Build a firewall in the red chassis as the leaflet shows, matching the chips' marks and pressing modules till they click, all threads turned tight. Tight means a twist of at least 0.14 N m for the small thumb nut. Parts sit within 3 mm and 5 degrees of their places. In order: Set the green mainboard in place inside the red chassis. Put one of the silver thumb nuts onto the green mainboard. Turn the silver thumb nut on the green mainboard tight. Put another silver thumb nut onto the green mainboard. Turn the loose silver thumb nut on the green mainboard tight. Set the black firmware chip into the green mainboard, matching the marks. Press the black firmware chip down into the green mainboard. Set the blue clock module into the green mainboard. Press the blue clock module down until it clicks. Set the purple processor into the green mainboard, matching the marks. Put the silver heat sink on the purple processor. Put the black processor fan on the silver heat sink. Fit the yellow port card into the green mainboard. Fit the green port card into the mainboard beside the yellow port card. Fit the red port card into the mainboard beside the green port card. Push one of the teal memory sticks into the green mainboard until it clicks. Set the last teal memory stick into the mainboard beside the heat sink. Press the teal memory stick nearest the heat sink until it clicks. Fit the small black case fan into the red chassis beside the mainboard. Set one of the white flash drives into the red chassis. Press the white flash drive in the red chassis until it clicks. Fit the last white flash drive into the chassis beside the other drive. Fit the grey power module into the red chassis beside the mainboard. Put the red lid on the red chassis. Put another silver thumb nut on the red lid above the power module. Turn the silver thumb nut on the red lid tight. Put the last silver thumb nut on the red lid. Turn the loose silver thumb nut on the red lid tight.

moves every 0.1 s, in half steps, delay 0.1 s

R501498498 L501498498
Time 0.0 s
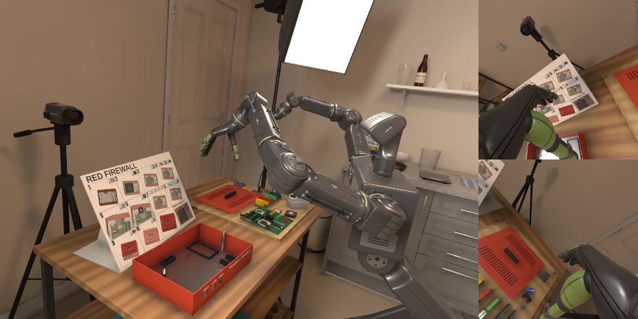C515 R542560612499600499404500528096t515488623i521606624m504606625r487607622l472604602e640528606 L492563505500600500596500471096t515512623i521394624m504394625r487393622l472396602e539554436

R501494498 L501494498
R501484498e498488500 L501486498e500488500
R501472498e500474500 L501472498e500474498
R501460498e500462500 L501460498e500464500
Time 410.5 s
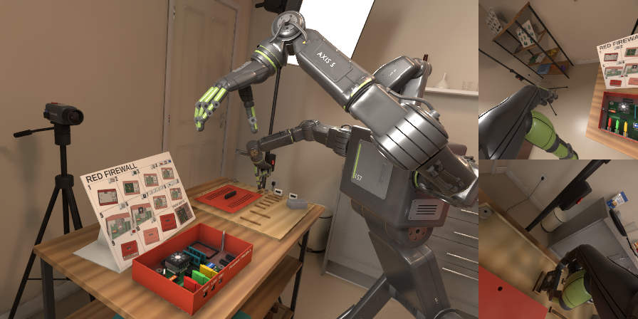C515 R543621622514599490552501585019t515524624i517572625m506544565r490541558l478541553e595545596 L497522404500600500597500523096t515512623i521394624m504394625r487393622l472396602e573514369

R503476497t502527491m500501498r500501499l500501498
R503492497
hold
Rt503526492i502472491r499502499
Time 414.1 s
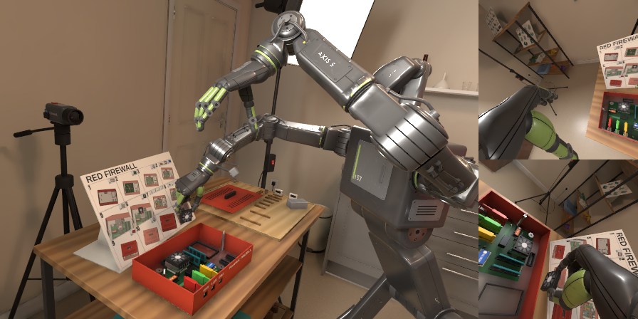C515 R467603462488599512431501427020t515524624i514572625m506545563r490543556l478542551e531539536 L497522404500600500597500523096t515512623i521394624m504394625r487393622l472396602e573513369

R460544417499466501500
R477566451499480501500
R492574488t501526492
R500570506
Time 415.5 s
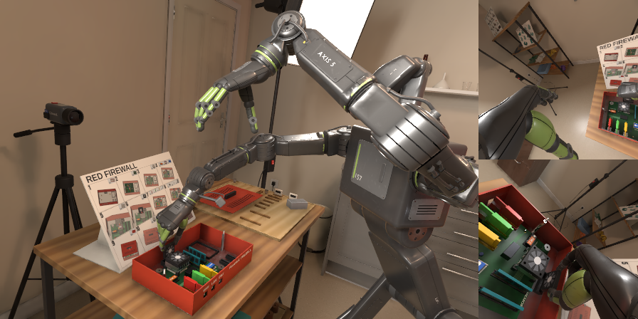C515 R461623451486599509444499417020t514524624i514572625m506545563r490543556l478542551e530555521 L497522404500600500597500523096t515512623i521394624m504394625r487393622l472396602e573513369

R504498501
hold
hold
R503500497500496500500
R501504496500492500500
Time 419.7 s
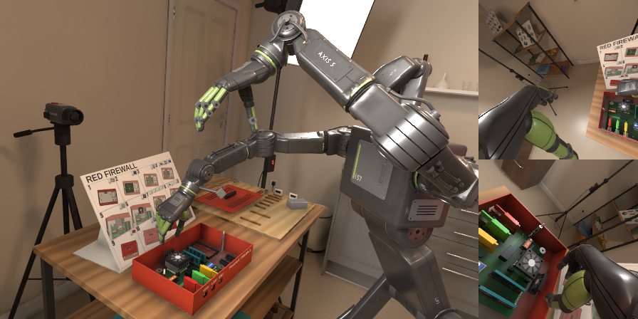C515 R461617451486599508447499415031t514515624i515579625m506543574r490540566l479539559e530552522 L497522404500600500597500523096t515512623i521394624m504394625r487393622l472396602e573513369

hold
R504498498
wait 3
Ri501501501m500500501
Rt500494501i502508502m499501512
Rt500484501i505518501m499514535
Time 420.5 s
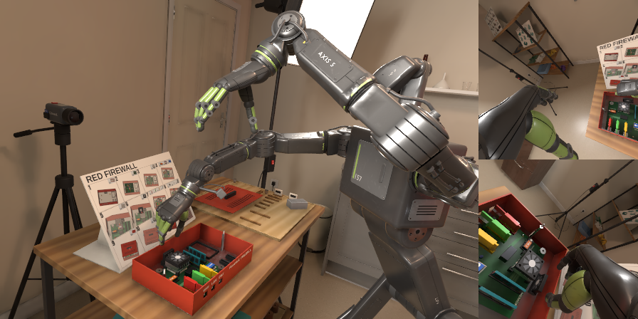C515 R461617450486599508447499415031t514515624i515579626m506543575r490540566l479539559e530552522 L497522404500600500597500523096t515512623i521394624m504394625r487393622l472396602e573513369

Rt501477500i506520500m499537547
Rt501479498i505518498m500558538
Ri505511498m501545517
Rm501528502
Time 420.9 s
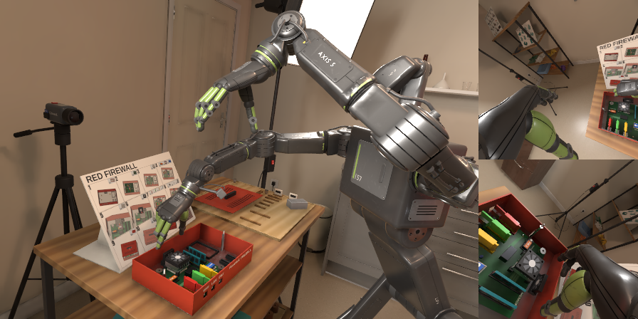C515 R461617450486599508447499415089t515491624i521603625m505587626r490540566l479539559e530552522 L497522404500600500597500523096t515512623i521394624m504394625r487393622l472396602e573513369

Rm501512499
hold
R506488505501502501500t500511501i500485501m500488500
R511468515500504500500m500488500e498472517
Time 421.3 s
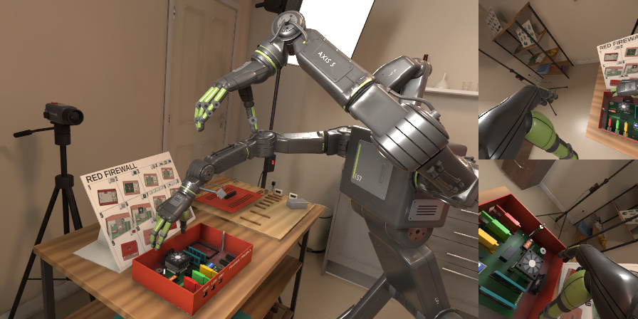C515 R461617451486599508447499415096t515488623i524606624m506606625r490540566l479539559e530551523 L497522404500600500597500523096t515512623i521394624m504394625r487393622l472396602e573513369

R523458534499512499500t500514501i500487501m500489500e500458544
R537460561499522499500t500512500i500489500m500488500e509460576
R552472583499528499500t500512500i500488500m500488500e517466591
R561482597500534497500t500512500m500488500
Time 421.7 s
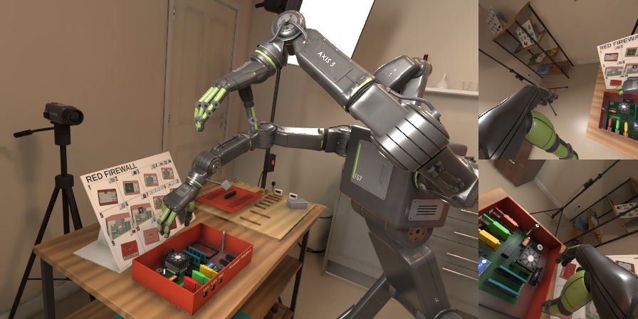C515 R466610460487599509438499422067t515505625i524586626m506588626r490540566l479539559e532542538 L497522404500600500597500523096t515512623i521394624m504394625r487393622l472396602e573514369

R564488602498538496500t500511500i500489500m500488500
R565498603498540496500t500510500i500488500m500488500
R564498602497542497500t500509500i500488500m500488500
R565498601497542497500t500510500i500494500m500489500
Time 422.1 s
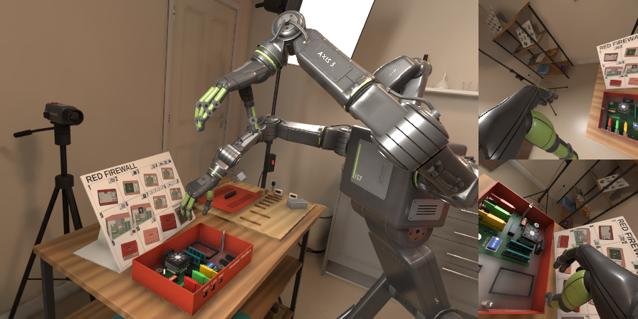C515 R480608482491599511418499443039t515518625i524572626m506573626r490540566l479539559e541540559 L497522404500600500597500523096t515512623i521394624m504394625r487393622l472396602e573513369

R567498602498544496500t500510500i500494500m500495500e553502573
R568498600500546497500t500499500i500498500m500499500e557498568
R569498599500546497500t500506498i499493498m500495498r500500499l500500499e559500563
R571500600500548497500t500503500i500498500m500497500r501500500l501500500
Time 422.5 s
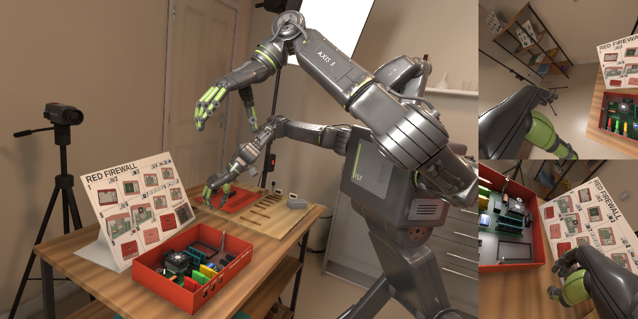C515 R494608504496599510404499472025t515525625i524565626m506566626r490540566l479539559e554541576 L497522404500600500597500523096t515512623i521394624m504394625r487393622l472396602e573513369

R569498599499550499500t501512497i499495498m500495498r500500499l500500499
R572500599497552497500t502519495i499492498m500493497r500500497l500501498
R573500597497552497500t500498500i500501500m500501500r500500501l500500501
R575498596499554499500t500501500i500499500m500499500r500501500l501500500
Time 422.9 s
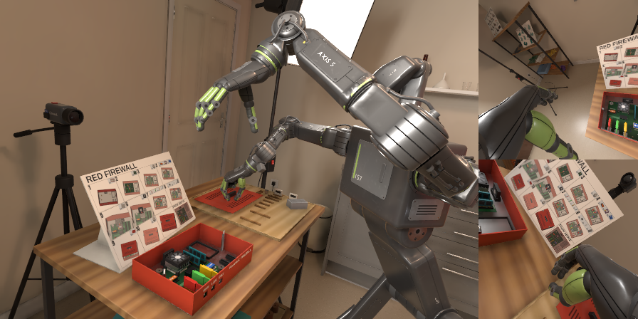C515 R509608526500600508400500510003t517540621i523557623m506559623r490540564l478539558e571543588 L497522405500600500597500523096t515512623i521394624m504394625r487393622l472396602e573513369

R578498596500558497500t498490504i501506502m500505503r500500502l500500502
R579498594500560497500t499495502
R580500593499560499500l500500501
R580500593500562500500m500501500
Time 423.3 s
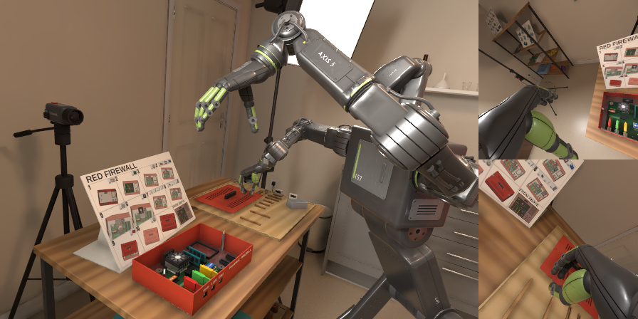C515 R526608546503600505414501550017t515531624i524563625m506563626r490540566l478539560e590543595 L497522405500600500597500523096t515512623i521394624m504394625r487393622l472396602e573513369

R582498591500564500500e591502513
R585498591499566499500e595506509
R586498590499568499500e593506502
R586498587500568500500e595506497
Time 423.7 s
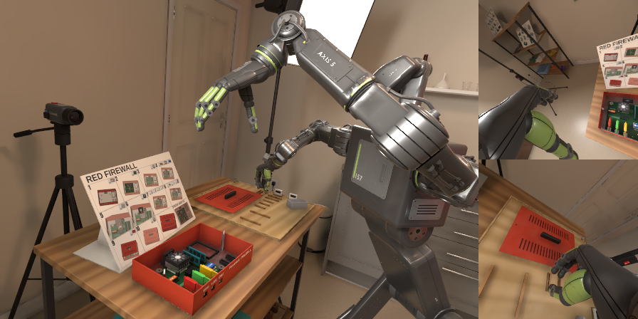C515 R544608566504600501447502585018t515530625i524563625m506563625r490540566l479539560e611544597 L497522405500600500597500523096t515512623i521394624m504394625r487393622l472396602e573513369

R586498587501566501500
R587498585501566501500
R590498585499566501500
R590500585499566501500
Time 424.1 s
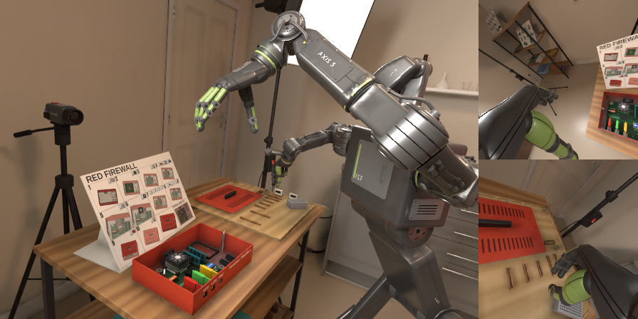C515 R562608584502600498494502600018t515530625i524563625m506563625r490540566l479539560e632544594 L497522404500600500597500523096t515512623i521394624m504394625r487393622l472396602e573513369

R587508580501562501500e567482477
R582522576501558501500e547468481
R571536565501548501500e528470487
R554550550501536501500e514492494
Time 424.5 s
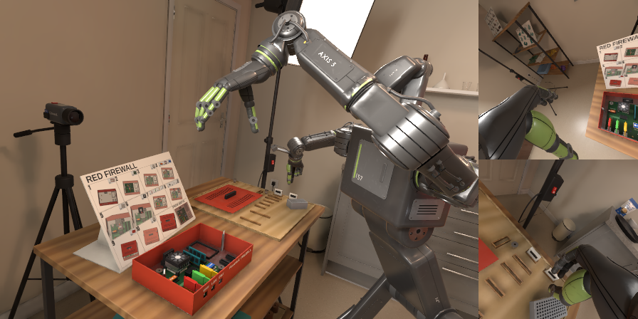C515 R580612602499600497539503592018t515530625i524563625m506563625r490540566l479539560e643539589 L498521405500600500597500523096t515512623i521394624m504394625r487393622l472396602e573513369

R537554531503522500500e500510500
R519550515503512500500
R507534504
R503514500
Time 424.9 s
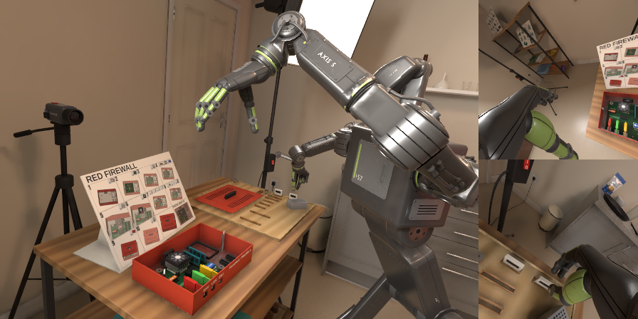C515 R587624608499600498552502585018t515530625i524563625m506563625r490540566l479539560e642542590 L498522405500600500597500523096t515512623i521394624m504394625r487393622l472396602e573513369

R501500499
hold
hold
R501498499
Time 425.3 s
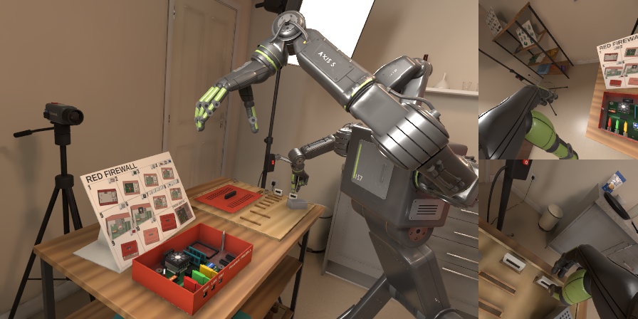C515 R587625608499600499552502585018t515530625i524563625m506563625r490540566l479539560e642542590 L498522405500600500597500523096t515512623i521394624m504394625r487393622l472396602e573513369

hold
R500498497
R498498496
hold
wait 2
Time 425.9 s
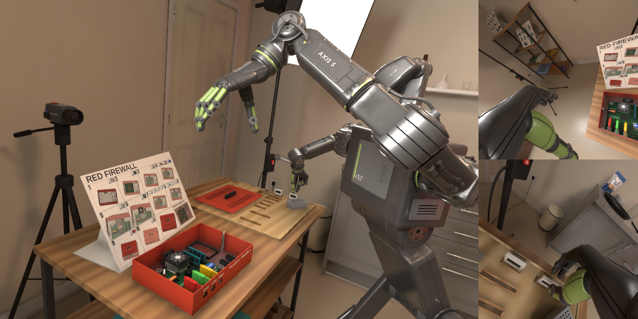C515 R586625608499600499552502585018t515530625i524563625m506563625r490540566l479539560e642542590 L498522405500600500597500523096t515512623i521394624m504394625r487393622l472396602e573513369

R501510499
R500520497
R499524499
R501520499
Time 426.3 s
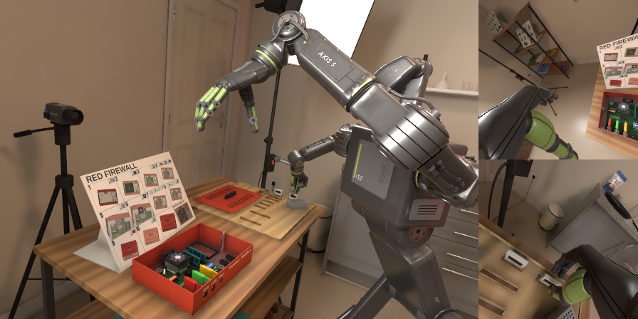C515 R586629608499600499552502585018t515530625i524563625m506563625r490540566l479539560e640543591 L498522405500600500597500523096t515512623i521394624m504394625r487393622l472396602e573513369

R501510499
hold
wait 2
Rt500506500i500495500m500495500
hold
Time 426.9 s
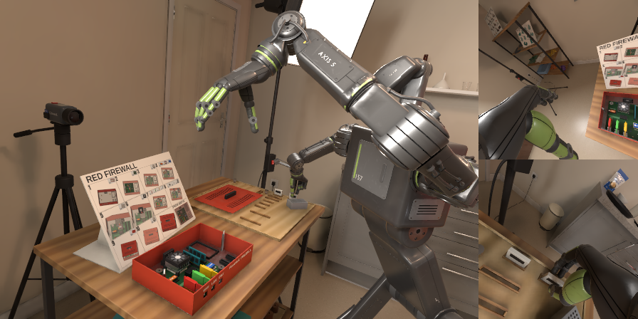C515 R586630608499600499552502585018t515530625i524563625m506563625r490540566l479539560e639543591 L498522404500600500597500523096t515512623i521394624m504394625r487393622l472396602e573513369

Rt500506500i500494500m500495500
Rt500502500i500499500m500499500
Rt501510497i499495498m500495498r500500499l500500499
Rt502520492i498490496m500491495r500500497l500500497
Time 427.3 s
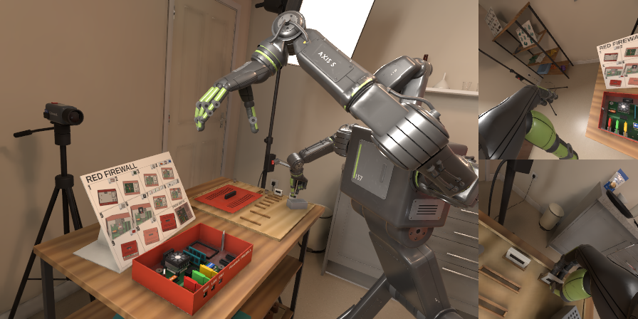C515 R586630608499600499552502585007t515536625i524558626m506559625r490540566l479539560e639543591 L498522405500600500597500523096t515512623i521394624m504394625r487393622l472396602e573513369

Rt503524489i498488495m499488494l501500497
R501494499r500500497
R501488499i498488495m499489495r500500497l501501497
R501484499t502522490i497487495
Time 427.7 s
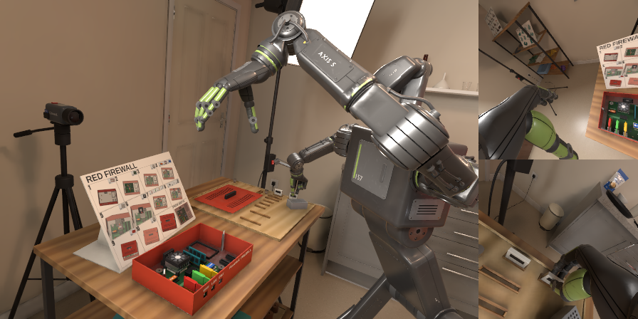C515 R586630608499600499552502585003t515540623i524557625m505557624r490540563l479539557e640543591 L498522405500600500597500523096t515512623i521394624m504394625r487393622l472396602e573513369

R503478497t502523490r500500497
R503466497t502522490r500500497l500500498
R501458499e520496494
R501458499t503520491i499488495m500490495r500501497l500500498
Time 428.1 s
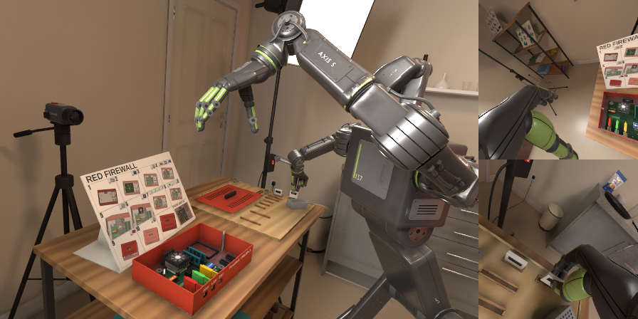C515 R586624608499600499552502585003t515539623i523557625m506557624r490540559l479540554e643541589 L498522405500600500597500523096t515512623i521394624m504394625r487393622l472396602e573513369

R501470499
R501484499t502519492i499489496l500501498
Ri498490497m499491496r499501499
Rt502519493
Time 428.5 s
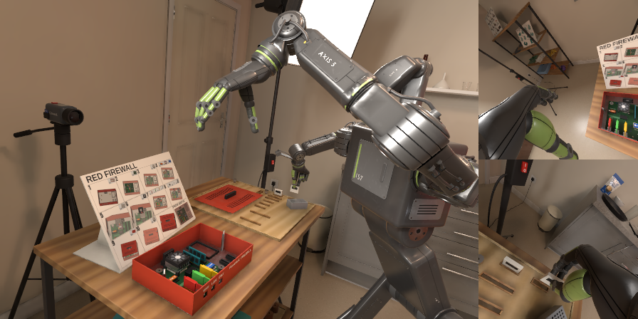C515 R586619608499600499552502585003t515539623i524556625m507557624r490541557l479541552e644540589 L498522404500600500597500523096t515512623i521394624m504394625r487393622l472396602e573513369

Rt502518493i497491496r500502499l500501499
R500486497t501516494m499492496
R496464496500496500500t501515495i498492497m499493497
R481446485500488500500t501514495i499492497
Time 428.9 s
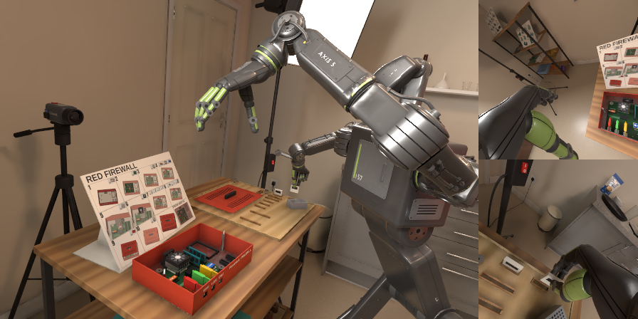C515 R586617608499600498552502586003t515539624i523556625m506557625r490543556l478542551e645539588 L498522405500600500597500523096t515512623i521394624m504394625r487393622l472396602e573513369

R460436469500474500500t502517494
R436442452500460500500t502516494r499500500
R418456441500448500500e453500519
R408474432500440500500t502515494e440504524
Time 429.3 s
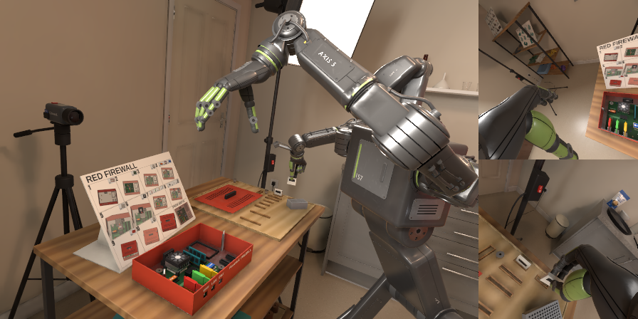C515 R575605600499600498531502595003t515539624i524557625m505557625r490543556l478542550e639537591 L498522404500600500597500523096t515512623i521394624m504394625r487393622l472396602e573513369

R406488428501438501500e432508524
R406496425501436501500t501514495
R410496423501436501500
R414496419500434503500
